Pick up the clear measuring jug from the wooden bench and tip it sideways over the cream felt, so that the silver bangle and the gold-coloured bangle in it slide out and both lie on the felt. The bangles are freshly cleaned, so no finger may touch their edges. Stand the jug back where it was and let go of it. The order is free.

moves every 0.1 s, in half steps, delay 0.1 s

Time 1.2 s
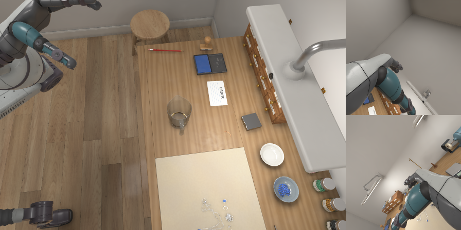C565 R503637197514508599599503486119t521486652i530630654m506630655e397703091 L452587340597506477476527407119t521513652i530370654m506370654e370689384

hold
L510512502500502502500
L525528506501504506500
L540550511501508513500
L550564516502510517500
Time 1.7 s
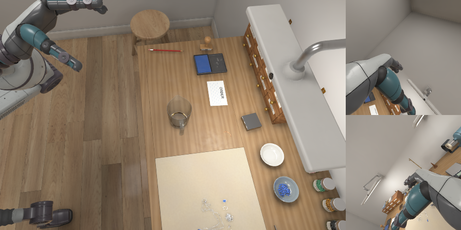C565 R503637197514508599599503486119t521486652i530630654m506630655e397703091 L455591341596509475473526407119t521513652i530370654m506370654e369691384

L555576521502512517500e460534497
L554580523504512519500e457532498
L551584526504512519500e460530497
L549586528502512519500e462528497
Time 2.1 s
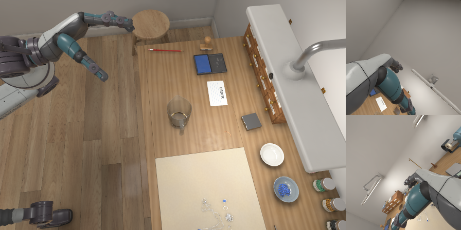C565 R503636197514508599599503486119t521486652i530630654m506630655e397703091 L467608345592523467462524411119t521513652i530370654m506370654e362698383

L549588530501512521500
L546588531503512521500
L542590530504512519500
L538590531504512519500
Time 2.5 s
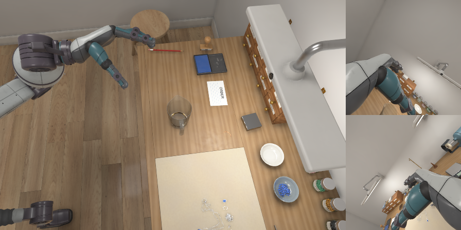C565 R503637197514508599599503486119t521486652i530630654m506630655e397703091 L477627351584536460451519415119t521514652i530370654m506370654e354703383

L535592533503512521500
L534592532501512521500
L532594532501512521500e472498508
L530594532504512519500e473492508
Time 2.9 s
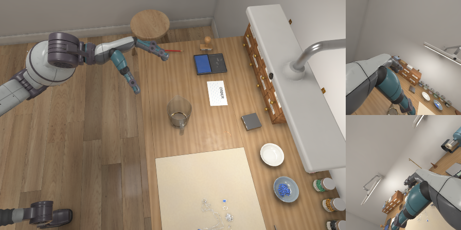C565 R503637197514508599599503486119t521486652i530630654m506630655e397703091 L484647357573549453441512421119t521514652i530370654m506370654e348705383

L526592529504512519500
L525592524504512519500
L524586520502510519500
L523576516502508517500
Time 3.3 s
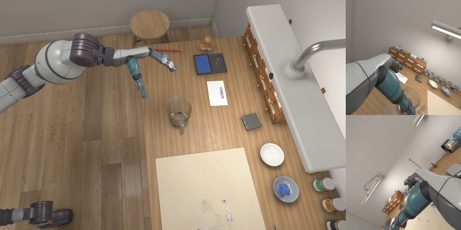C565 R503637197514508599599503486119t521486652i530630654m506630655e397703091 L489667362561559448432505427119t521514652i530370654m506370654e343704384

L520562511503506513500
L519552508502506509500
L514536503501504506500
hold
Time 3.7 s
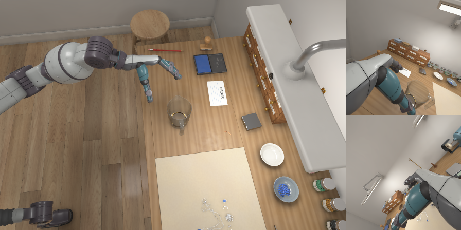C565 R503637197514508599599503486119t521486652i530630654m506630655e397703091 L493680364553565445428500430119t521514652i530370654m506370654e344704384

R500500500 L500502500
hold
hold
L506506491
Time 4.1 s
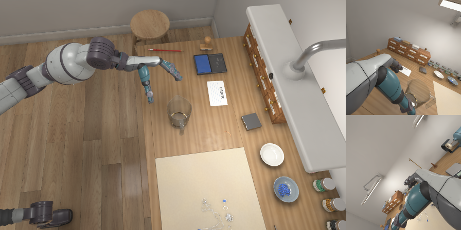C565 R503637197514508599599503486119t521486652i530630654m506630655e397703091 L493681364552565446428500430119t521514652i530370654m506370654e345704384

L514516475
L523528462
L532538458
L536542461
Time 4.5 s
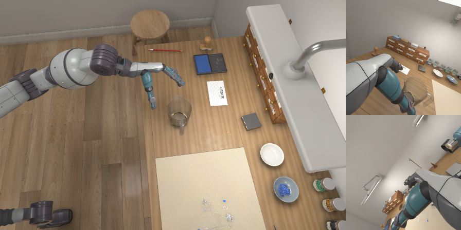C565 R503637197514508599599503486119t521486652i530630654m506630655e397703091 L496685359552566446428500430119t521514652i530370654m506370654e347706382

L533540465
L528534469
L525530471
L521526478
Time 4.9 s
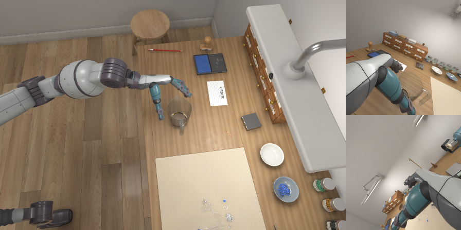C565 R503637197514508599599503486119t521486652i530630654m506630655e397703091 L503693352552566446428500430119t521514652i530370654m506370654e353712377

L519524482
L511516488
hold
L500500498
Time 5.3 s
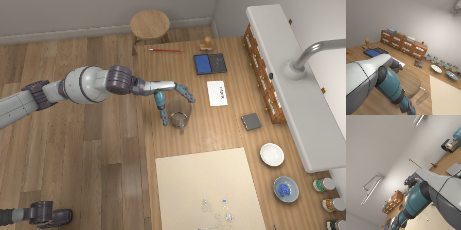C565 R503637197514508599599503486119t521486652i530630654m506630655e397703091 L506697348552566446428500430119t521514652i530370654m506370654e356715374

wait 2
Lt500497501i500503501m500504500
Lt500493501i500507501m500507500
Lt500490501i500510501m500510500
Lt500489500i500510500m500511500
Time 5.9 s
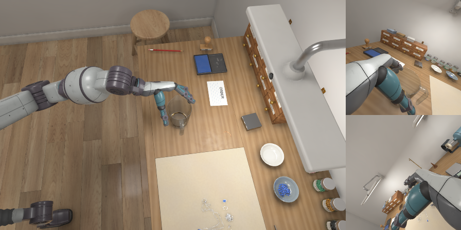C565 R503637197514508599599503486119t521486652i530630654m506630655e397703091 L506697348552566446428500430116t522510653i530374655m506374654e356715374

Lt500490500i500509500m500511500
Lt500490500i500510500m500511500
Lt500490500i500510500m500510500
Lt500498500i500498500m500499500
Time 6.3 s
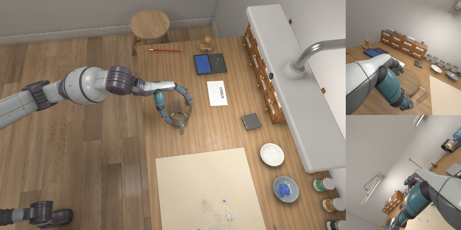C565 R503637197514508599599503486119t521486652i530630654m506630655e397703091 L506697348552566446428500430089t522497653i530388655m506388654e356715374

Lt500488501i500504501m500501500
Lt501476500i500511501m500505500
Lt501471498i500518500m500510499
hold
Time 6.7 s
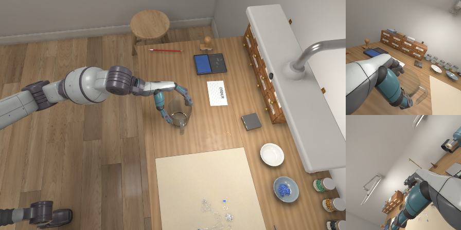C565 R503637197514508599599503486119t521486652i530630654m506630655e397703091 L506697348552566446428500430085t521493654i530388655m506388655e356715374

L500484500t502472498i499519500m500512499
L500458500
L503442495507508504500
L508444483515520508500
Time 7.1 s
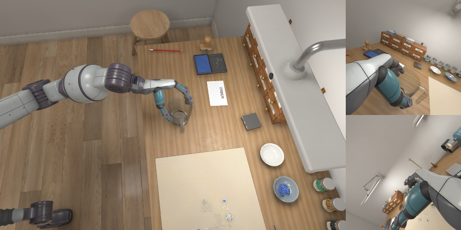C565 R503637197514508599599503486119t521486652i530630654m506630655e397703091 L507692348552566446428500431084t521493654i529389655m505389654e358714374

L513460472520526511500
L513476464524528514500
L514486456525528514500
L516490450526528510500
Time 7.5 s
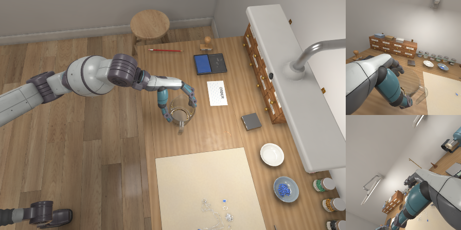C565 R503637197514508599599503486119t521486652i530630654m506630655e397703091 L508686342536578449416502445084t521493654i529389655m505389654e367704377

L519494445527528508500
L519494443527526508500
L517494442529526509500
L516496442529526507500
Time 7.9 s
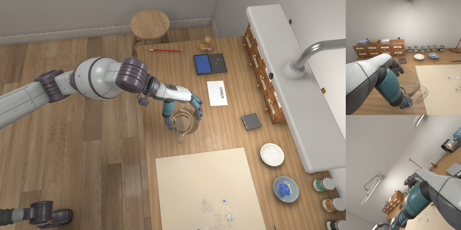C565 R503637197514508599599503486119t521486652i530630654m506630655e397703091 L512685331521589460407505463084t522493654i529389655m505389654e379698375

L516498440530526505500
L516498440530524503500
L516500442531524501500
L515500444531524501500
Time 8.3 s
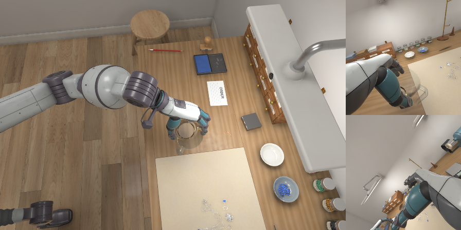C565 R503637197514508599599503486119t521486652i530630654m506630655e397703091 L515685319512597477402508483084t522493654i529389655m505389654e391693371

L513502445531524499500e541476481
L512500447531524497500
L511502451532522495500
L509502453532522495500
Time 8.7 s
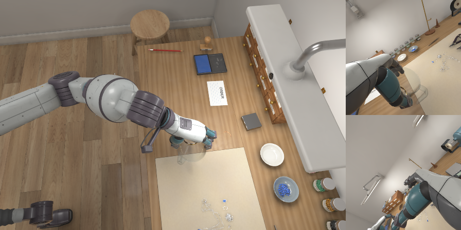C565 R503637197514508599599503486119t521486652i530630654m506630655e397703091 L517686309510599498401510502084t522493654i529389655m505389654e399688366

L506506456532522495500t500472498m501510499
L507506463532522493500
L505512468533520491500
L502512472531518489500
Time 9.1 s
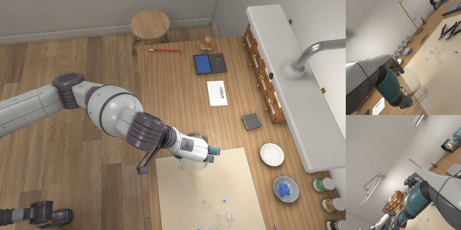C565 R503637197514508599599503486119t521486652i530630654m506630655e397703091 L519687301516597520403512520084t521493654i530389655m506389654e405686362

L499518477531518489500
L500520484532516487500
L497524487530510486500
L493526486529504488500e500502498
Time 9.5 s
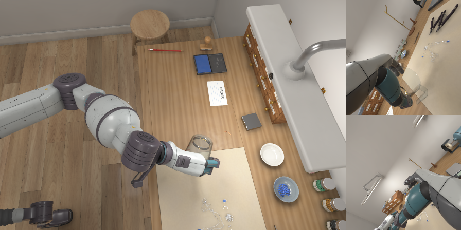C565 R503637197514508599599503486119t521486652i530630654m506630655e397703091 L520691298528588539407514535084t521493654i530389655m506389654e406685362

L493524486527500490500
L495518486525500489500
L494514488521500490500
L496510489518500492500
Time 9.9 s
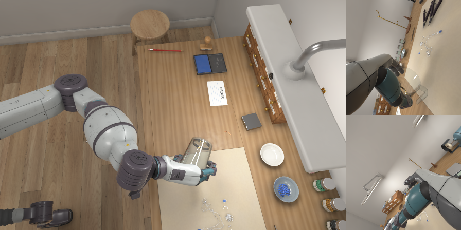C565 R503637197514508599599503486119t521486652i530630654m506630655e397703091 L519695296534576555408514538084t521493654i530389655m506389654e406687361

L496506491515500495500
L497506493511500496500
L499502498507500497500
hold
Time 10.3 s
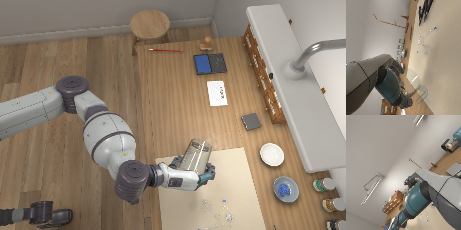C565 R503637197514508599599503486119t521486652i530630654m506630655e397703091 L519696294537570561409514539084t521493654i530389655m506389654e407687359

hold
hold
L499502498504500499500
L500502500507500496500
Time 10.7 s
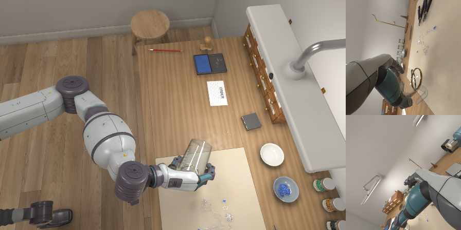C565 R503637197514508599599503486119t521486652i530630654m506630655e397703091 L519696294537569562409514539084t521493654i530389655m506389654e407688359

L501502502509500496500
L504502509509500496500
L507502516509500496500
L509502523509500496500
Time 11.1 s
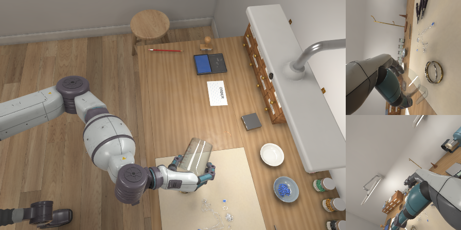C565 R503637197514508599599503486119t521486652i530630654m506630655e397703091 L519696296539564566409514540084t521493654i530389655m506389654e407688359

L510502527509500498500
L511500531507500497500e491488514
L513500532507500496500
L512500527507500496500
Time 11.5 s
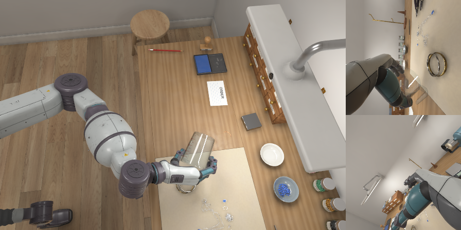C565 R503637197514508599599503486119t521486652i530630654m506630655e397703091 L522696302540559570410513541084t521493654i530389655m506389654e405687361

L509502523
L508500518504500499500
hold
hold
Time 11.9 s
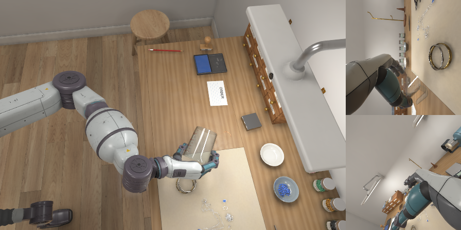C565 R503637197514508599599503486119t521486652i530630654m506630655e397703091 L524696306541556572410513541084t521493654i530389655m506389654e404686363

hold
L500500500
L500498500
L500492502492498498500
L500482502482494498500
L499474506474490496500
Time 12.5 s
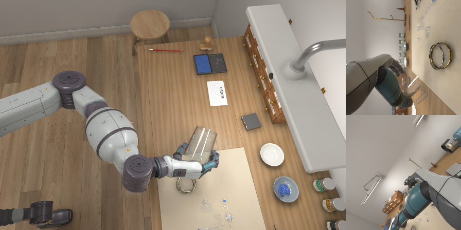C565 R503637197514508599599503486119t521486652i530630654m506630655e397703091 L524696307541557571410514540084t521493654i530389655m506389654e404686363

L500468508468488497500
L499470514466486496500e494500507
L496472518464486496500e491500510
L493476521464486496500e485504513
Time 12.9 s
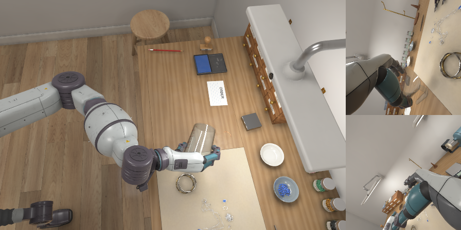C565 R503637197514508599599503486119t521486652i530630654m506630655e397703091 L523691308537570561407524529084t521493654i530389655m506389654e403686363

L493478523464486496500
L492480527464486494500
L489484530464486496500
L488486532464486496500
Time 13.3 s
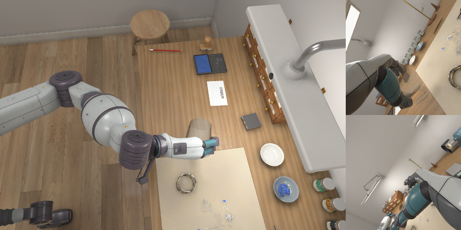C565 R503637197514508599599503486119t521486652i530630654m506630655e397703091 L521687312534583544406533511084t521493654i530389655m506389654e399688366

L488488534464486496500
L487492536464486496500e469510519
L487494540466486496500e466510521
L486496542466486496500e462512522
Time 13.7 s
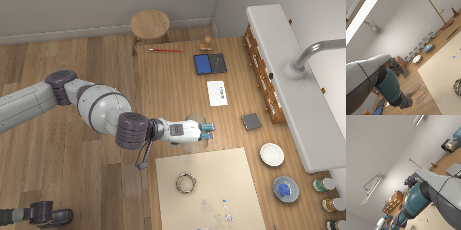C565 R503637197514508599599503486119t521486652i530630654m506630655e397703091 L519685318534591523407536493084t521493654i530389655m506389654e393691370

L484500541464486496500e461516520
L484500543464484496500e456516521
L484502543464486496500
L483502545464486496500
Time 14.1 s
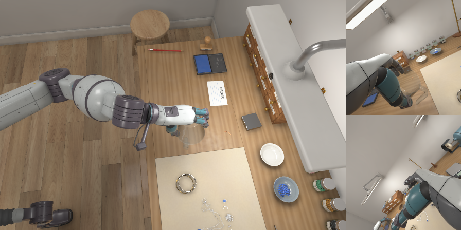C565 R503637197514508599599503486119t521486652i530630654m506630655e397703091 L516685326535594503410535474084t521493653i530389655m506389654e385694374

L481506545464486496500
L481504545464486496500
L483502545464486496500
L484504543464486496500
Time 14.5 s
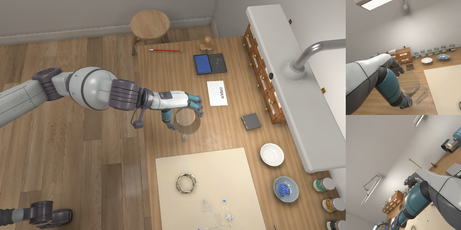C565 R503637197514508599599503486119t521486652i530630654m506630655e397703091 L512685334539590481414528456084t521493653i530389655m506389654e375697377

L484504541464484496500
L483506539464484496500
L483508537464486496500e457518507
L486512532466488496500e460518505
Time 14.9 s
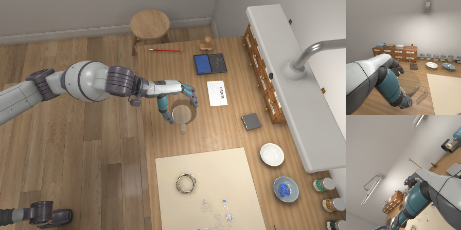C565 R503637197514508599599503486119t521486652i530630654m506630655e397703091 L509685342545581463421517441084t521493653i530389655m506389654e366702379

L490516526468488497500
L492526519472488498500
L495534513476490497500
L497538505486494499500t502472498
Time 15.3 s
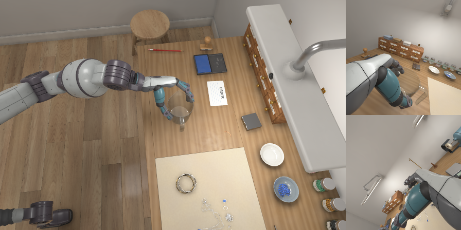C565 R503637197514508599599503486119t521486652i530630654m506630655e397703091 L507688348551570449427504432084t521493653i530389655m506389654e359706379

L500538502494498499500
L500532500
L500524500
L500510500
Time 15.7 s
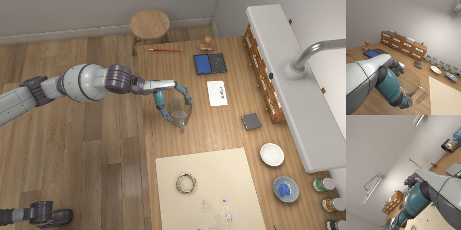C565 R503637197514508599599503486119t521486652i530630654m506630655e397703091 L506696348553565446428500430084t521493653i530389655m506389654e355711377

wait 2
L500502500t501486500i500509500m500505500
Lt500501500i500501500m500501500
Li500499500m500499500
hold
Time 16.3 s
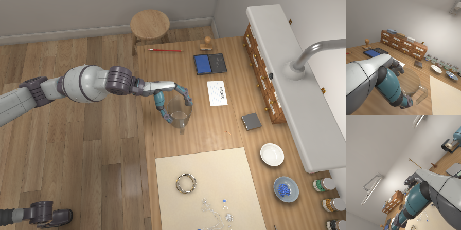C565 R503637197514508599599503486119t521486652i530630654m506630655e397703091 L506697348553565446428500430086t522495653i530388655m506388655e355712377

Lt499500500i500499500m500499500
Li500499500m500498500
Lt500504500i500495500m500495500
Lt500510500i500490500m500492500
Lt500513500i500489500m500490500
Lt500511499m500490500
Lt500508499i500494499m500491500
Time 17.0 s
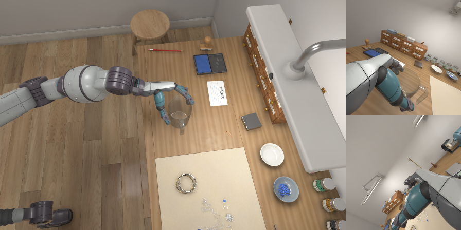C565 R503637197514508599599503486119t521486652i530630654m506630655e397703091 L506697348553565446428500430108t521506653i530376655m506379655e355712377

Lt500505499m500494500
Li500497499
Li500497499
hold
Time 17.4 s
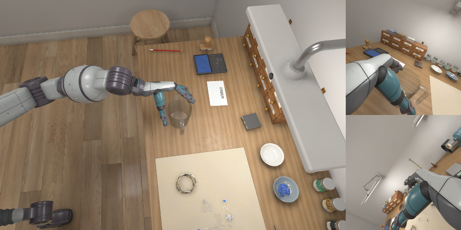C565 R503637197514508599599503486119t521486652i530630654m506630655e397703091 L506697348553565446428500430119t521514652i530371654m506370655e355712377

Li500499500
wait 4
L495494505
L487482513
L476470523
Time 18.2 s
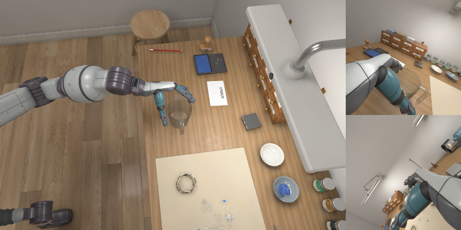C565 R503637197514508599599503486119t521486652i530630654m506630655e397703091 L506697349553565446428500430119t521514652i530370653m506370655e354712377

L468462532
L462454538
L459446544
L457440545
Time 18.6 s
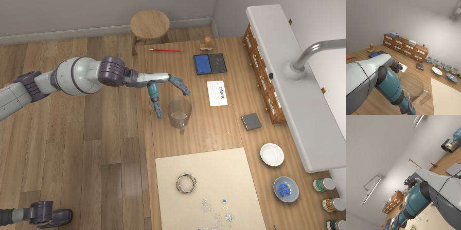C565 R503637197514508599599503486119t521486652i530630654m506630655e397703091 L500689355553565446428501430119t521514652i530370653m506370655e349707381

L457438545
L462440540
L468446534
L476454525
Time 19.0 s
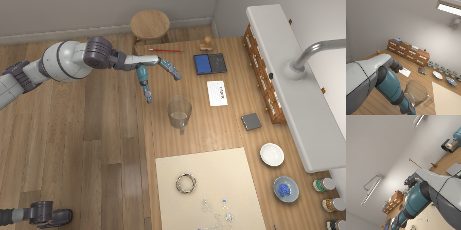C565 R503636197514508599599503486119t521486652i530630654m506630655e397703091 L491677364553565446428501430119t521514652i530370653m506370655e342698388

L481460520
L487472513
L494486507
hold
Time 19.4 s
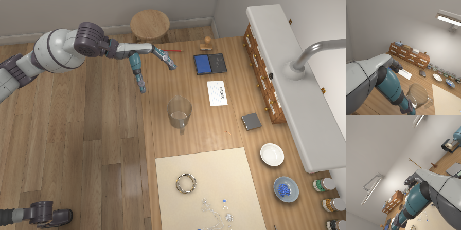C565 R503637197514508599599503486119t521486652i530630654m506630655e397703091 L487668368553565446428500430119t521514652i530370653m506370655e340693391

hold
hold
hold
hold
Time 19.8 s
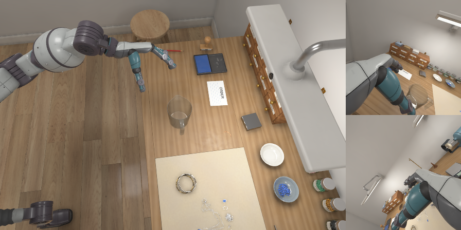C565 R503637197514508599599503486119t521486652i530630654m506630655e397703091 L487668369553565446428500430119t521514652i530370653m506370655e340693391

hold
hold
hold
hold
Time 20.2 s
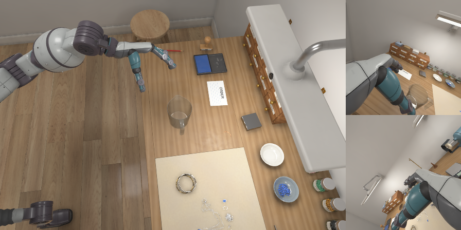C565 R503637197514508599599503486119t521486652i530630654m506630655e397703091 L487668369553565446428500430119t521514652i530370653m506370655e340693391

hold
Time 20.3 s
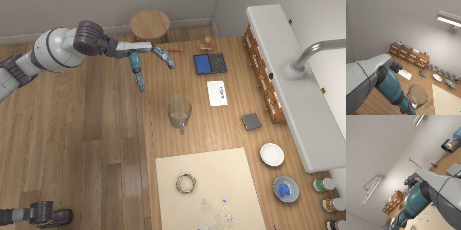C565 R503637197514508599599503486119t521486652i530630654m506630655e397703091 L487668369553565446428500430119t521514652i530370653m506370655e340693391

hold
hold
hold
hold
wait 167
done
